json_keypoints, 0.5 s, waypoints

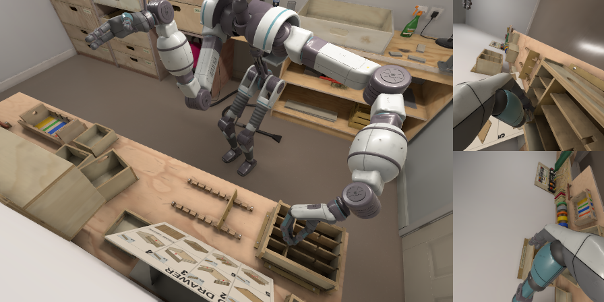R 731 -38 538, 72 69 8, 67 -67 -32, 119, tips 21 -14 152, 30 130 154, 6 130 155. L 643 764 103, 54 19 -82, -33 94 0, 0, tips 21 -52 153, 29 -65 155, 6 -65 153. Base. Camera 982 757 849, -46 -44 -77, -71 70 3
{"right": {"points": [644.4, -120.3, 529.3, 684.1, 8.9, 560.4, 777.7, -84.0, 516.4], "thumb": [21.3, -13.6, 151.9], "index": [29.9, 129.6, 153.6], "middle": [5.8, 130.3, 154.5]}, "left": {"points": [578.1, 741.5, 201.3, 639.8, 773.4, 103.0, 646.4, 754.5, 103.0], "thumb": [20.7, -51.7, 152.7], "index": [29.5, -65.3, 155.0], "middle": [6.2, -64.6, 153.5]}, "base": [0.0, 0.0, 0.000]}

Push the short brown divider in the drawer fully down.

{"right": {"points": [644.9, -119.7, 529.1, 684.6, 9.5, 560.1, 778.1, -83.5, 516.1], "thumb": [21.3, -13.5, 151.9]}, "left": {"points": [578.9, 741.5, 187.9, 640.6, 773.5, 89.6, 647.2, 754.6, 89.7], "thumb": [22.0, -53.4, 152.5], "index": [29.6, -61.4, 153.7], "middle": [6.3, -65.1, 153.9]}, "base": [0.1, 0.1, 0.000]}
